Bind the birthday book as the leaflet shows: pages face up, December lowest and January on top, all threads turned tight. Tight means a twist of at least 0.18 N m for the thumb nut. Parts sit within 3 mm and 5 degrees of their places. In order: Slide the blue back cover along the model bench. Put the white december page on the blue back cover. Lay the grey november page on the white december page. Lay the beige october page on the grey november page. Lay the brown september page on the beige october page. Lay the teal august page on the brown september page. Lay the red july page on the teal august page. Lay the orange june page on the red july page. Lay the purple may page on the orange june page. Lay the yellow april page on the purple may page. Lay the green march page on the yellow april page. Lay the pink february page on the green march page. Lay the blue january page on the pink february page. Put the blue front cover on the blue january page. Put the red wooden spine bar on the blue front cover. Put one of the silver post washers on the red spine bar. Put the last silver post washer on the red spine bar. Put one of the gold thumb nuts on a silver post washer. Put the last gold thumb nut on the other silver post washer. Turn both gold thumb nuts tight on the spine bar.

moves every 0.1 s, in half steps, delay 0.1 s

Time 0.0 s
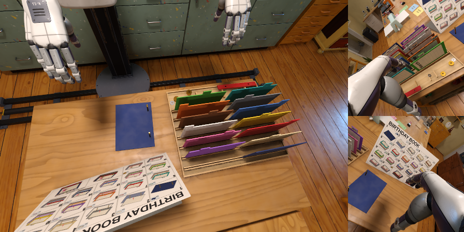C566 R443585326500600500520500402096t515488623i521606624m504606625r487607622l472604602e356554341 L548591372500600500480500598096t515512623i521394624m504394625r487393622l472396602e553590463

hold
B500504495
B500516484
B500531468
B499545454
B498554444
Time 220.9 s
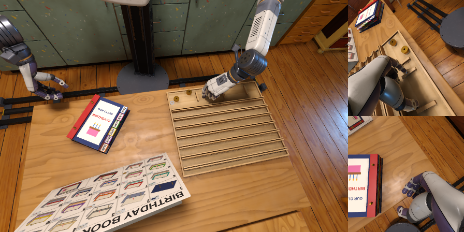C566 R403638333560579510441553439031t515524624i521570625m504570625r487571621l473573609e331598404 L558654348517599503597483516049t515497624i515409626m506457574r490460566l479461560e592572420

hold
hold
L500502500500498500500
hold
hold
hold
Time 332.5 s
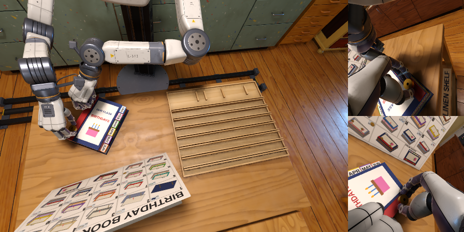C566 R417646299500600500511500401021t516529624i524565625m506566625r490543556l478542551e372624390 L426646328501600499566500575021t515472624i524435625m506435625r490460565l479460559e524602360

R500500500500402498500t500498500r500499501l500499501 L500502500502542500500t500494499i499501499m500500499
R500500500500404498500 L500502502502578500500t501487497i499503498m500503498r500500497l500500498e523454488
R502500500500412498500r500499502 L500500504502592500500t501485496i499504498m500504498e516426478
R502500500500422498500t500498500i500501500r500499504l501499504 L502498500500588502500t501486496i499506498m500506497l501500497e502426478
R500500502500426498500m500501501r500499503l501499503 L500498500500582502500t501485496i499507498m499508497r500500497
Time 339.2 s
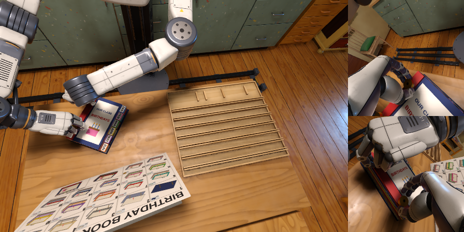C566 R418646300500600500598500518030t515524624i524570626m507569625r490540566l479540559e381597371 L427646328500600499575499434017t515470624i523438625m506438625r490459557l478459552e508590355

L500500502500558498500r499499499e422482507
L500500502500522498500i499509497
Lt501482494r500499499
hold
Rt500502500i500497500m500498500 Lt502484495i499507498m500506498
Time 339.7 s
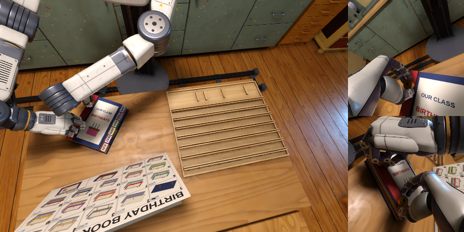C566 R418646300500600500597500523030t515524624i524570626m507569625r490540566l478539559e383595370 L427646328500600500538500408018t514471624i524439625m506438625r490458556l478458551e492587356

R498500500t500501500i500494500m500490500 Lt501493498i499503499m500503499
R496500498500502500500t499500500i500494500m500495500 L498500500500496500500t500501500i500499500m500499500r499500500
R496500498500504500500t500499500i500494500m500495500 L498500498500474500500t500502500i500497500m500497500
R498498498t500501500i500498500m500499500 L498500498500442500500t500504500i500495500m500495500
R500500500500502500500t501506499i499498499m500496499 L500500498500418500500t500504500i500493500m500494500r500501502l500501501e602512491
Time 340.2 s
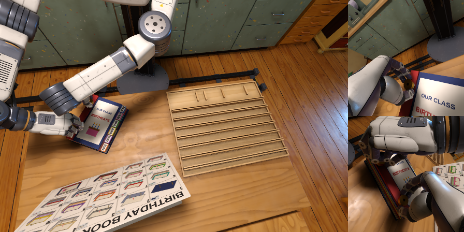C566 R417646300500600500598500521024t515524624i524563626m507563625r490540566l478539559e383595370 L426646328501600500544499410021t514473624i524437625m506437625r490458556l478458551e494588356

R500500500500504500500t501513497i499495498m499493497r500500497l501500497 L502500498500404500500t501502500r500502506l501502505
R500500500500526500500t502518495i499492497m499491496 L502500500498398502500i500497500r500500505l500501504
R500500498500554500500i499492497r500500497 L498500500498398502500r500501503l500501503e597490503
R498500500500576500500t501517495i499491497m500491496r500500497l501500498 L498500502498406502500r500500502l500500502
R498500500500584500500l501501498 L498498500500414502500r500500502
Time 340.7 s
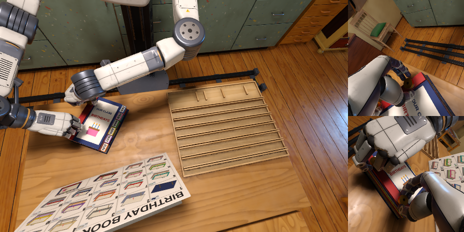C566 R417646299500600500600500503018t515528624i524562625m506561625r490540563l479539557e377602374 L426646328502600499595498470031t515476624i524430625m506431625r490459561l478460555e519589355

R500500500500588500500r500500497l500500498 L500500500500422502500r500500502l501500502
R500500500500588500500r500500497l500500498e466552549 L500500500500424502500r500500502e524500504
R500500500500590498500e490556545 L498500502498424502500r500500502l501500502e515546513
R500500500500596498500i498492498r500501498l500501498 L500500500500420502500r500500502e502570518
R500500500500606500500e519544528 L500500498500416500500
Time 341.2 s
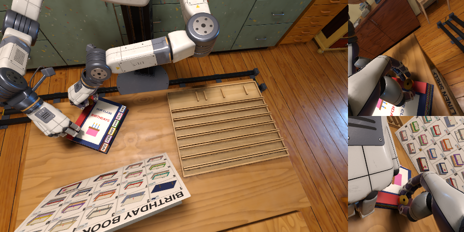C566 R417646299500600500574500433017t514529624i524561625m507561625r490539559l479540554e366616386 L426646328501600500592499539031t515476624i524430625m506431625r490459564l479461558e528588357

R500500502500606502500 L500498498498430500500
R500500502500596500500t503517495r500501499l500501499 L498498500498460500500r500501501
R500500500500572500500
R502500500500538502500 L500502500
R502500500500512502500r499501499l500501499
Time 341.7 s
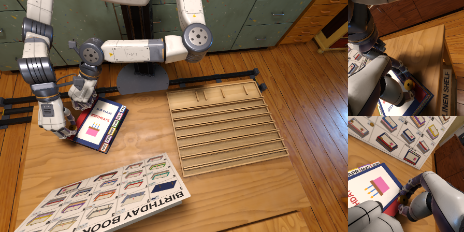C566 R417646300501600500501500400018t515528624i524561625m507561625r490541557l478541552e373625390 L426646328500600500564501577031t515476624i524430625m506431625r490460566l479460559e525595358

hold
hold
Rt502514496i499494498m499492497r500501500 L500500500500502500500t500495500i500504500m500504500
R500500502502494500500t501505499i499498499m500497499 Lt500496500m501502500
R500500502502476500500t500499500i500501500m500501500r500499500 L502500500500502500500t500494499i500502500m500502500r500500499
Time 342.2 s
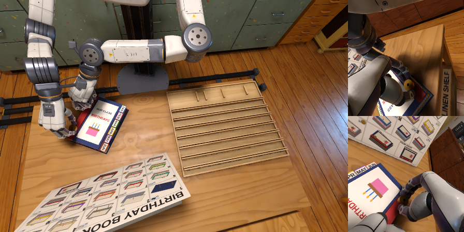C566 R417646300500600500496500400018t515528624i524561625m506562625r490542556l478542551e374625390 L426646328500600500565500576027t515474624i524432625m506433625r490460566l479460559e525595358

R502500502500454500500t500497500i500503500m500503500r500499500 L500500500500504500500t501488497i499504499m500504499r500500497l500500498
R502500502500428500500t500495500i500504500m500505500 L500500500t501482495i499506498m500507498
R500500500500412500500 L500500500500508500500i499506498m500506498r500500497l501500497
R500500498500408498500t500499500 L498500498500536500500t501483495i499507498m500506498r500500497
R500500498500414498500i500503500m500502500r500500501l500499501 L498500498500568500500i499508498l501499498e517466492
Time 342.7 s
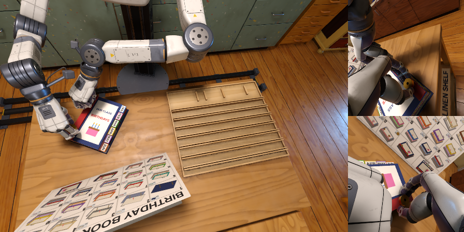C566 R417646300499600500548501413028t515524624i524566625m507567625r490541556l478542551e368621390 L426646328500600500569500572018t515469624i523436624m506437624r490460563l479460556e526595358

R500498498500420498500r500500502l500500503 L500500500500582500500r500500497l500500498
R500500500500426498500r500499506l500499504 L502498500500584500500l500500498
R500500500500430500500i500501500r500499504l501498506 L500498500502582500500r500499497l500500498
R500500500500428500500 L500500500502584500500
R500498500500424500500r500500502l500500502 L500500502500586502500t501485495r500499498l500499498
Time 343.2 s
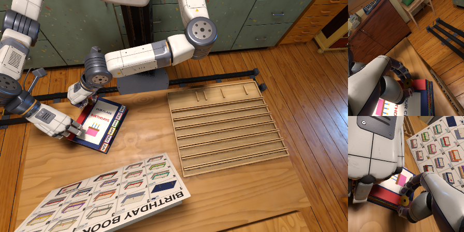C566 R417646300500600500593500462029t515524624i524569625m507569625r490540561l478540556e368613383 L426646328501600500599499510017t516469624i523436625m506437624r490460559l479460553e527589357

R502500502500424500500l500500502 L500500502500592502500
R502500502500430500500r500500502 L500500502500602500500
R500500500500442500500r500500502 L500500502500612498500r500499499l500499499
R500498500500466500500t500500501r500500502 L500500502500614498500e373478499
R500498500500486500500r500500502l501499501 L502500504502606500500e376464505
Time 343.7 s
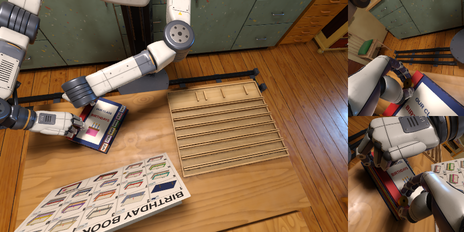C566 R418646300500600500598500520030t515524624i524569625m507569625r490540564l478540559e381599371 L426646328500600499571499429017t516469624i523436625m506437624r490459557l478458551e509592356

R498500502 L502498504500566500500r500499499
L502498502500528498500
hold
hold
hold
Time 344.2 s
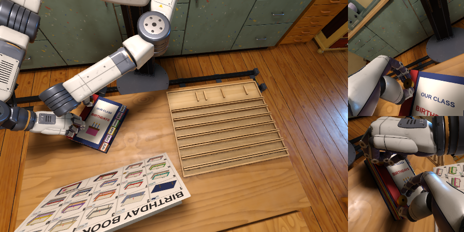C566 R418646300500600500597500523030t515524625i524569625m507569625r490540566l479539560e384596370 L427646329500600501538500407017t516469624i523436625m506437624r490458556l478458551e492588356

hold
R498500502500502500500t500507500i500492500m500494500 L500500502498498500500t500490498i500505499m500504499
R496500502i500490500 L498500502498492500500t500498500i500501500m500501500
R496500502500502500500t500507500i500495500m500494500 L498500502500466500500t500501500i500498500m500498500
R498500502500504500500t501503499 L498500500500434500500t500503500i500496500m500496500
Rt502509497i499496498m500497498r500500499l500500499 L502500500500412500500t500502499e606514493
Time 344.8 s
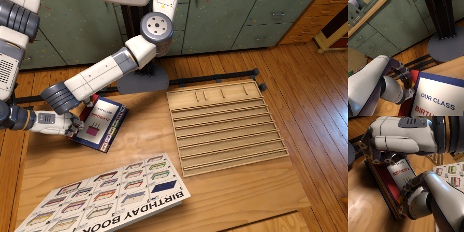C566 R417646300500600500598500522020t514528625i524563626m507563626r490540566l479539560e383597370 L426646329501600499546499411020t516471624i524435625m506437624r490458556l478458551e495588356

R500500500500508500500t502516495i498491497m499494497r500500497l500500497 L502500500500402502500i500499500
R500500500500532500500t502515496l501500497 L500500500498398502500
R500500500500562500500m499496498r500500497 L498500502498398502500t500502500m500499500r500502502l500501501e591488504
R498498500500582500500t503514496i499493498r500500497l501501497 L498498502500406502500i500499500m500498500r500502506l501502505
R500498500500588500500t503515496i499492498 L498498500500416502500t500502501m500498501l500501504
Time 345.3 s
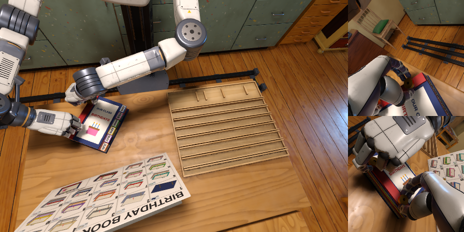C566 R417646300500600500600500498017t514530624i523563625m506561624r490540563l479539557e376604375 L426646328502600499597498475025t515473623i524433625m506433625r490458556l478458551e521590356

R500500500500590500500t503514496m500495499r500500497l500500498 L500500500500420502500l501502504e533500507
R500500500500594500500t503516495i499490497m500495498r500501497l500500498 L498500502498420502500r500500502l501502503e522544516
R502500500500598500500t504518495m500494498l500500498 L500502502500416502500t500501500i500499500r500500502l501501503e506566520
R502500500500604500500t504518494i498489496r500501498l500501498 L500500498500416500500r500500502
R502500500498606500500l500501498 L500498496498420500500r500500502
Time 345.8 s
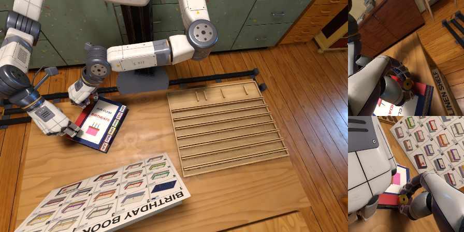C566 R416646300499600501568501426016t513530624i525563625m506561625r490541558l479540553e365618388 L426646329500600500589500546029t515475624i524431625m506431625r490460563l479462557e528594358

R502500500498600500500t504519494r499501498 L500500498498446500500r500500502l500500501
R502498500500588500500 Ll500500501
R502498498500556500500 Ll500500501
Rr500502499l500501499
Rt505516495i498491497m500495498
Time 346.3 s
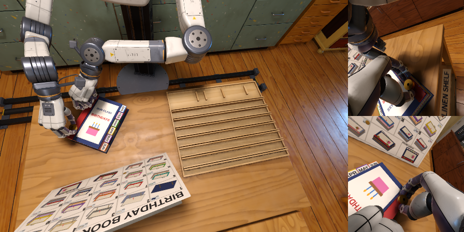C566 R417646300501600499497500400016t513530624i524562625m506561625r490542556l478541551e372624390 L426646328500600500565500576030t515476624i524431625m506431625r490460565l479461559e525598359

Rt505514496i498492498m500496499
Rt504513497m500497499
hold
Rt502511497i499493498 Lt500496500i500503500m500505500
R502500500t501504499i500497499m500499499 Lt500489500i500510500
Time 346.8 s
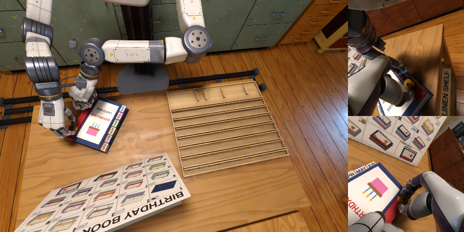C566 R417646300500600500495500400017t514530625i524563626m506561625r490543555l478542551e372624390 L426646328500600500565500576030t515476624i524431625m506431625r490460566l479461559e525598359

R502500500502496500500t500499500i500501500m500501500 L500500500500502500500t500490500m500506499
R504500500502478500500t500497500i500503500m500503500 L500500498t500501500i500504500m500506500
R502500500500456500500t500495500i500505500m500505500 L500500498500502500500t500499499m500503500
R500500500500430500500t501494500i500505500m500507500r500499502l500499501 L500500498500502500500t500490497i499503499m500502499
R500500500500412500500t501497500r500498506l501498505 L500500500500508500500t501482495i499506498m500503497r500500497l500500498
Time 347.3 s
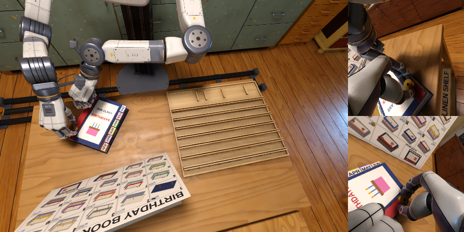C566 R417646300500600500511500401024t514527625i524566626m506565625r490543555l478542551e370623390 L426646328500600499566500575021t515474625i524438625m506438626r490460566l479461559e525598359

R500500500500404498500r500498505l500499504 L500500500500540500500m500504498l501500497
R500502498500402498500m501500500r500499507l501499506 L500502500502576500500t501482495i499507498m500506498r500500497e521458490
R500500498500412498500r500499505 L500500500502590500500t501481494i499508497m500507497r500500497l501499497e512428481
R500500500500422498500i500499500m500499500r500499504l501499504 L502500498500586500500t501481494i499509497m499508497e500420480
R500500502500430498500r500500502l500500502 L502500498500580500500r500500497l500500498
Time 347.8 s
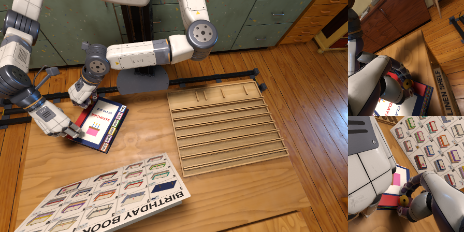C566 R417646300500600500579500438031t515524625i524570626m507570625r490541564l479539557e365615386 L426646329501600500591499541017t515470624i524438625m507437625r491460562l479461556e528590357

R500500500500430500500r500500501 L500500498500580500500r500500497l500500498
R502500498500428500500 L500500500502586502500
R502500498500428500500 L500500500502592502500
R500500500500434500500 L500500500502602500500r499499498l500499498e415510495
R498500502500444500500 L500500500502610500500
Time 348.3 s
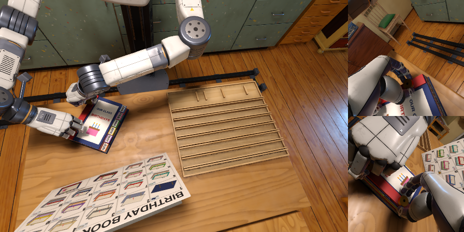C566 R418646300500600500600500496030t515524625i524569626m506569625r490540566l478539559e375604375 L427646328501600499595499469017t516470624i524438625m506437625r491460558l479460553e520589355

R498500500500468500500 L500500502502614500500
R500500500500488502500 L500500502502604500500i498509497r500498499l500499499
L500498502500564498500
L500498504500526498500
R500500500
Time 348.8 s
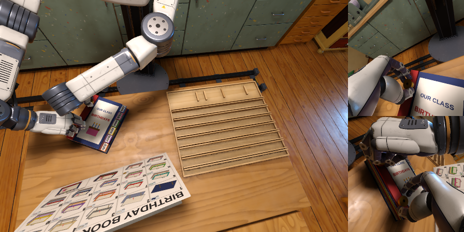C566 R417646300500600500597500523030t515524625i524569626m506569625r490540566l478539559e383596370 L427646328500600500540500408017t516470624i524438625m506437625r490458556l478459551e494588356

Lt500487497i499506499m501505498
Rt500502500i500498500m500499500 Lt500486496i499507498
R498500500t500506500i500493500m500490500 Lt500493498i499503499m500503499
R496500498500502500500 L498500500500498500500t501500500i500499500m499500500
Rt500505500i500493500m500495500 L496500498500476500500t501502500i500497500m499498500e524498494
